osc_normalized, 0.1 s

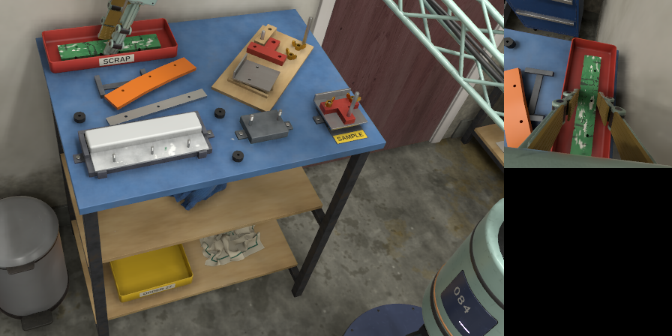R 672 -905 916, 35 -7 -93, -1 -100 7, 49. Camera 911 261 1869, -35 -54 -76, -91 37 15

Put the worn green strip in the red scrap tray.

[0.000, 0.000, 0.000, 0.000, 0.000, 0.000, 0.28]
